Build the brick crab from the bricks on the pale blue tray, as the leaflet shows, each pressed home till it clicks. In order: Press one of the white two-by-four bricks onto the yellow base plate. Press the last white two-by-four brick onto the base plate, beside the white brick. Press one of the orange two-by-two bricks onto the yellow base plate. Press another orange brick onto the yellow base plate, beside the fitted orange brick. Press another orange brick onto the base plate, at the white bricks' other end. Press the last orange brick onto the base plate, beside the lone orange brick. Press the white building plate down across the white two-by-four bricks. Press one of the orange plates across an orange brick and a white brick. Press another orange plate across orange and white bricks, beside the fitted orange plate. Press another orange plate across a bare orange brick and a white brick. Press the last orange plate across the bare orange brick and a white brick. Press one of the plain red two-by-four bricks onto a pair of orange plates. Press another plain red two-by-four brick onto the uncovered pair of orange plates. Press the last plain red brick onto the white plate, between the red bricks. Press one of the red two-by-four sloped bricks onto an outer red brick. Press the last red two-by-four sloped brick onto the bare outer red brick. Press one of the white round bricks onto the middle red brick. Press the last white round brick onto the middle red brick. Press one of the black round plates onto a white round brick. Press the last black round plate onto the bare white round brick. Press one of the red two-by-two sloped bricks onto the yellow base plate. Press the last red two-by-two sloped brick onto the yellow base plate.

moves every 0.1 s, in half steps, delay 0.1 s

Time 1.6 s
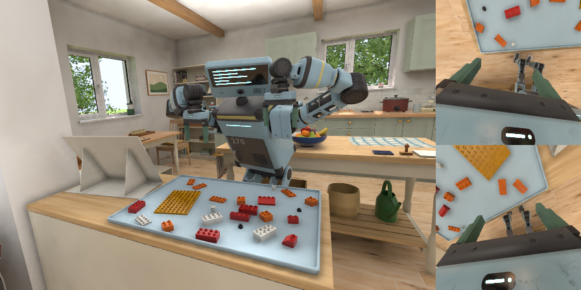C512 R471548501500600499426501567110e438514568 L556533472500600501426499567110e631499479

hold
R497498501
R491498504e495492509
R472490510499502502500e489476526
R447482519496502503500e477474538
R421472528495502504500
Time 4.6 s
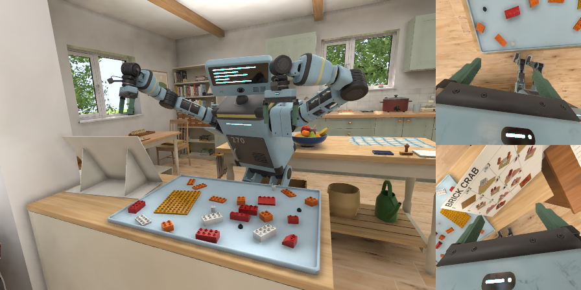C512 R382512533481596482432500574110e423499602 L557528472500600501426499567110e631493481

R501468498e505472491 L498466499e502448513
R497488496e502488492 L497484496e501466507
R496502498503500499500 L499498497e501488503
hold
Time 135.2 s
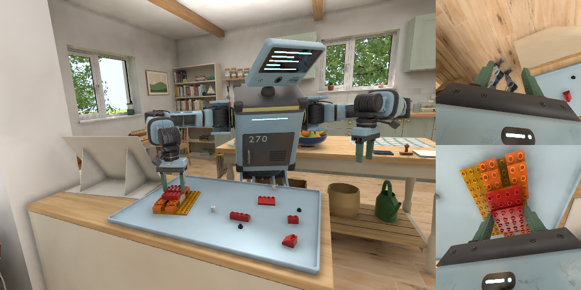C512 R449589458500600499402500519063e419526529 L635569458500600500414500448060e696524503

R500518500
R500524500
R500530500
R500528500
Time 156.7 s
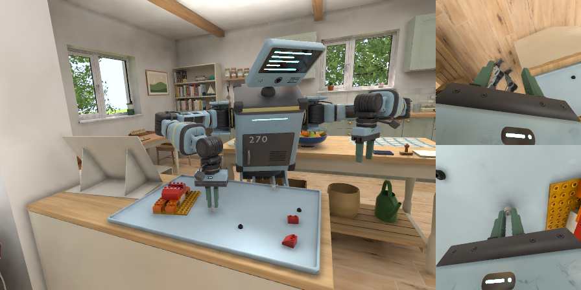C512 R488596435501600499401501517013e440527495 L635569459500600500414500448060e696525503

hold
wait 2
R500494500
R499480502
R494456503
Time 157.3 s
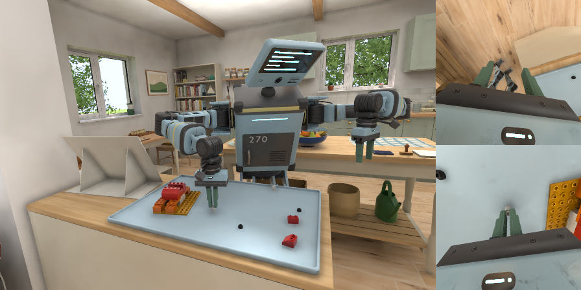C512 R488596435500600499401501517008e440526495 L635569458500600500414500448060e696525503

R486436509e487470516
R465428522e473462533
R441430539502502501500
R417442553
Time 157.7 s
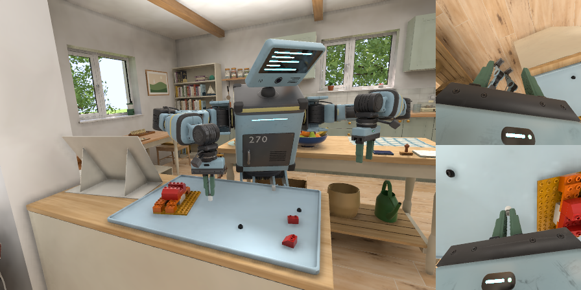C512 R483581439500600498401501517008e434519502 L635569458500600500414500448060e696525503

R406460561
R405482563502502501500
R415502557
R440520540
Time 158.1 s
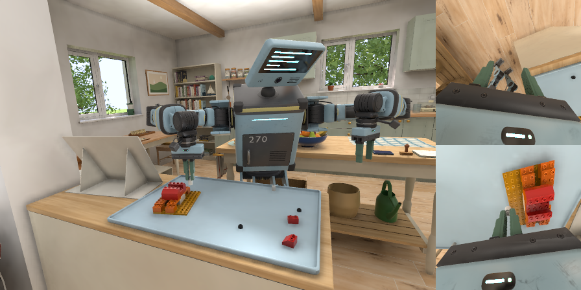C512 R465574450500600499402500518008e425520516 L635569459500600500414500449060e696525503

R462530525
R481528510
R495518502500502500500
hold
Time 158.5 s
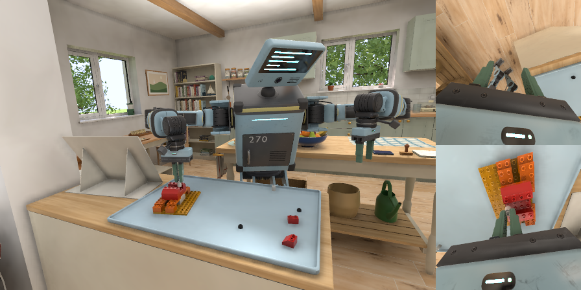C512 R455580456500600499402500519008e420523525 L635569458500600500414500448060e696525503

hold
hold
R499504497
R498508495
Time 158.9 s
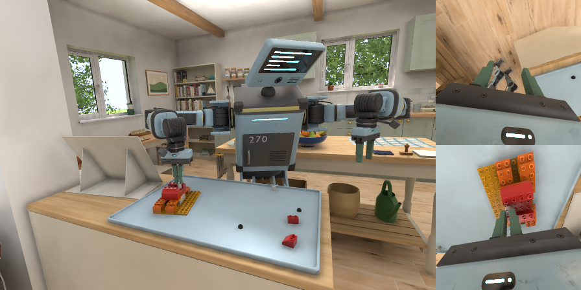C512 R456580456500600499402500519008e420523525 L635569458500600500414500448060e696525503

R498510495
R498510495
R498508495
R502504496
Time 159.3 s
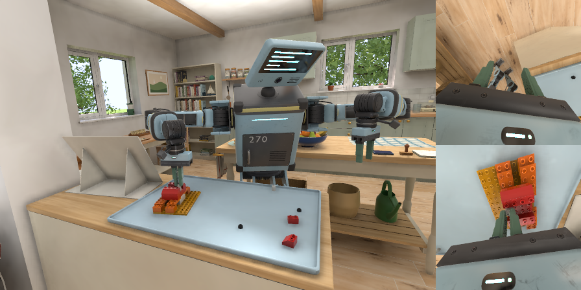C512 R455582455500600499402500519008e421524524 L635569458500600500414500448060e696525503

R500504500
R497502501
R497506501
R499510502
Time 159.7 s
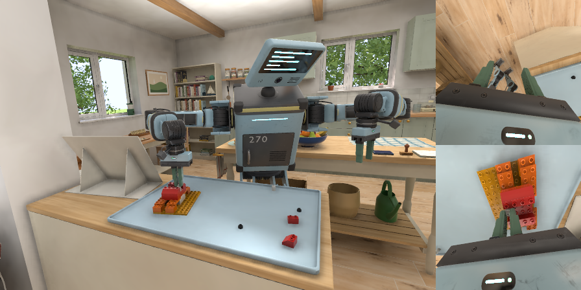C512 R455582455500600499402500519008e421524524 L635569458500600500414500448060e696525503

R500514500500500500500
R500514500
hold
hold
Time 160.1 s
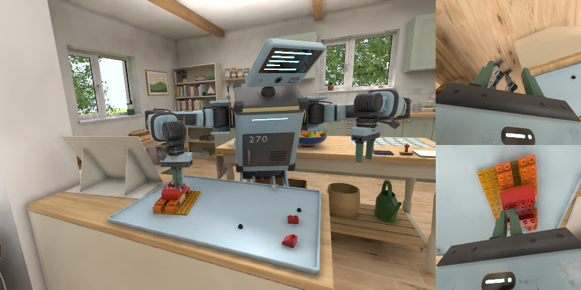C512 R455583455500600499402500519008e421524524 L635569459500600500414500449060e696525503

R499506502e500494500
R499500502
R500498500
R500498500500500500514
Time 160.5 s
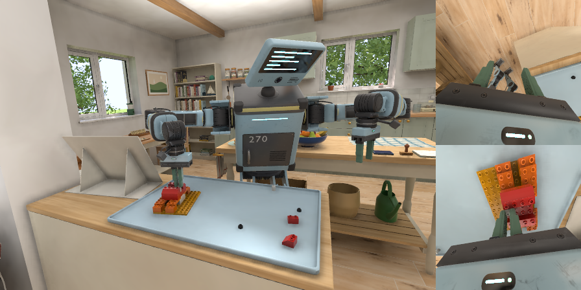C512 R455583455500600499402500519008e421523524 L635569458500600500414500448060e696525503

R500498500500500500505
R500498500
R500492500
R504484502
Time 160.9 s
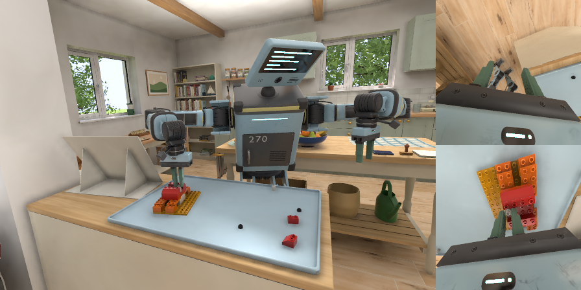C512 R455583455500600499402500519013e421523524 L635569458500600500414500448060e696525503

R518480505
R539480507500500500514
R570488513
R599496519
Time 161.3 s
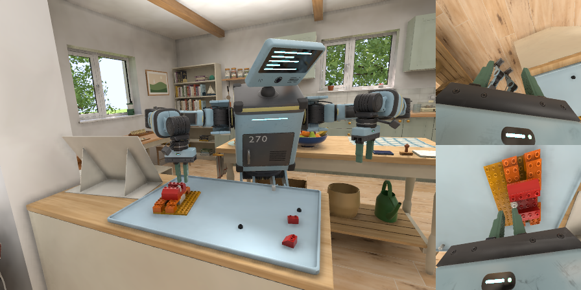C512 R461579456500600499402500519024e421522523 L635569458500600500414500448060e696525503

R617500524500498500500e523484449
R623500525e535480439
R625498526e544482431
R625500526e551486425
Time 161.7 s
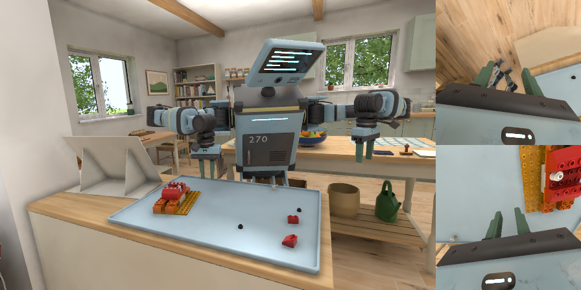C512 R487578461500600499402500518027e426519513 L635569458500600500414500448060e696525503

R625502526501498498500e562486422
R625500526e573486419
R625502524e584488420
R625508524e592492425
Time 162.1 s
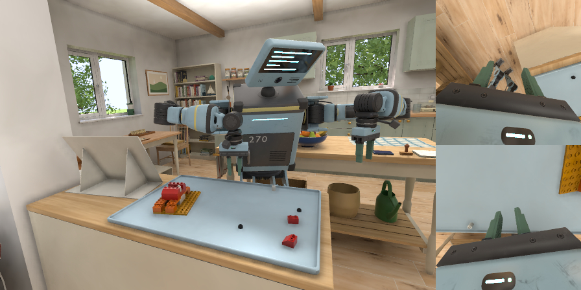C512 R514578467500600499402500518027e440516496 L635569458500600500414500448060e696525503

R623524525e602506428
R621542524500498500500e608516433
R609556522e604528445
R591556517e591528460
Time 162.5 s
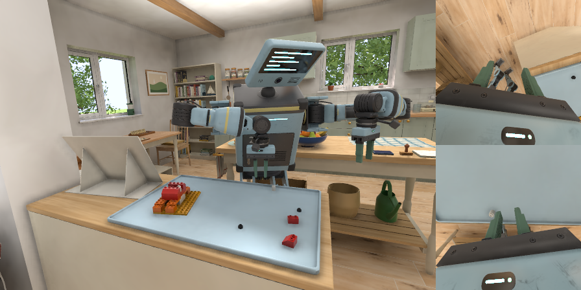C512 R542585472500600499401500517027e463517480 L635569458500600500414500448060e696525503

R557544512501500498500
R528524506
R509512500
hold
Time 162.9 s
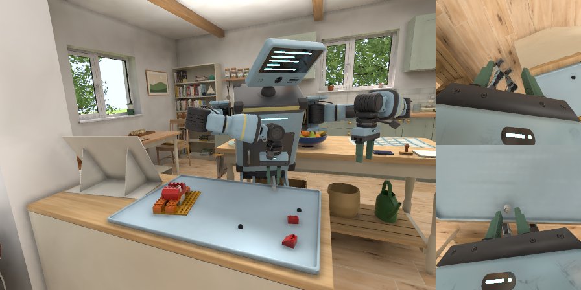C512 R553593475500600500401500517027e477521474 L635569458500600500414500449060e696525503

hold
hold
R500506500500500500486
R500512500
R500514500
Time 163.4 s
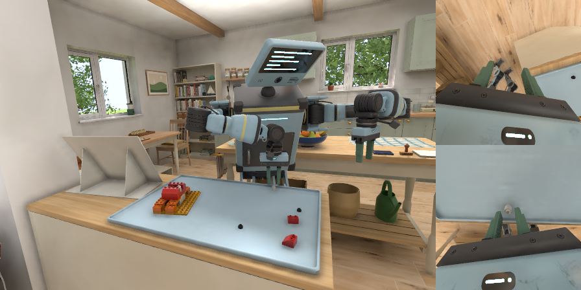C512 R553594475501600500401501517023e477522474 L635569458500600500414500449060e696525503

R500512500
R502508501
hold
R500504500
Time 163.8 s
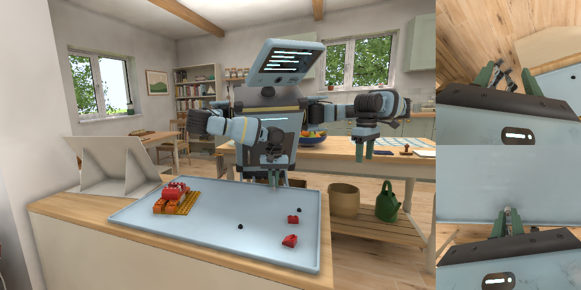C512 R553596475500600500401500517013e477523474 L635569458500600500414500448060e696525503

R500504500500500500487
hold
hold
hold
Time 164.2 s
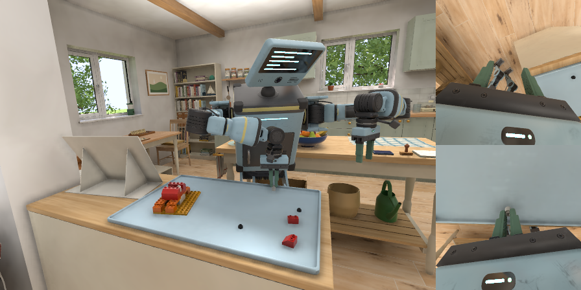C512 R553596475500600499401501517008e477523474 L635569459500600500414500448060e696525503

R500502500
R497492501
R494478499
R477456497
R454436493
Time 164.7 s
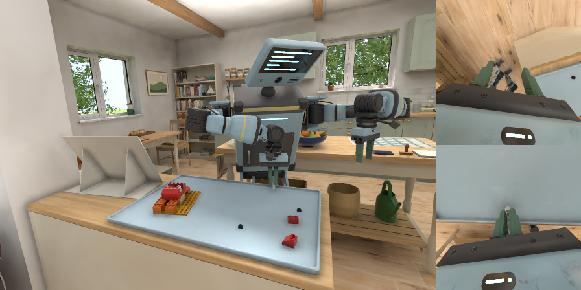C512 R552593474500600500401501517008e476522474 L635569458500600500414500448060e696525503

R422428488
R398430484
R385442482e394472563 Le502500501
R381458481502502501500e399484571
